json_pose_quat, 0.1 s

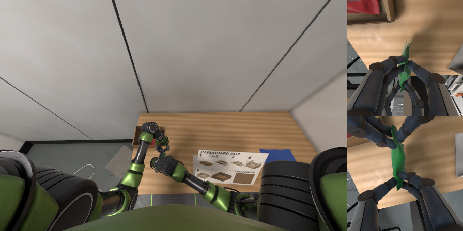R 273 80 157, 22 -6 -97, -16 -99 2, 0, tips 0 -22 144, 12 -4 144, -12 -5 144. L 360 79 157, -22 5 -97, -16 -99 -2, 0, tips 0 12 145, 12 -6 146, -12 -3 148. Base. Camera 103 0 971, 56 0 -83, -1 -100 0
{"right": {"position": [0.273, 0.080, 0.157], "rotation": [0.021, 0.990, -0.078, 0.111], "gripper": 0.000, "thumb": [0.000, -0.022, 0.144], "index": [0.012, -0.004, 0.144], "middle": [-0.012, -0.005, 0.144]}, "left": {"position": [0.360, 0.079, 0.157], "rotation": [0.018, -0.990, 0.078, 0.113], "gripper": 0.000, "thumb": [0.000, 0.012, 0.145], "index": [0.012, -0.006, 0.146], "middle": [-0.012, -0.003, 0.148]}, "base": [0.000, 0.000, 0.000]}

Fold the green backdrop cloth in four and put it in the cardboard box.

{"right": {"thumb": [0.000, -0.018, 0.143], "index": [0.012, -0.007, 0.143], "middle": [-0.012, -0.008, 0.143]}, "left": {"thumb": [0.000, 0.001, 0.141], "index": [0.012, 0.001, 0.143], "middle": [-0.012, 0.008, 0.143]}}
